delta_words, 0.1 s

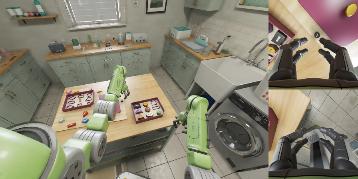R 300 656 297, 0 100 0, 75 0 -66, 34, tips 18 -25 147, 18 25 147, -18 24 146, -18 -25 146. L -109 657 586, 0 100 0, -86 0 52, 32, tips 19 24 147, 18 -24 147, -18 -24 146, -18 24 147. Base. Head 15 45. Camera 743, -1 71 71, 100 2 0

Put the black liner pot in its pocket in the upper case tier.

R right 0 open 1t500500500i500500500m500500500r500500500 L left 11 down 6 away 6 ccw 1 close 1t500499500i500500500m500500500r500500500 B500500500
